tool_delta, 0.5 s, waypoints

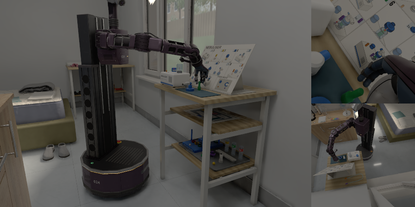R 257 189 1254, 0 100 0, 71 0 71, 36, tips 13 15 104, 20 64 106, 5 63 105, -8 34 56, -18 33 50. Base. Camera 1024, 0 25 97, 100 1 0

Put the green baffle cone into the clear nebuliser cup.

R500500500499500499484t500506500i500488500m500490500r500500500l501500501 B500500500
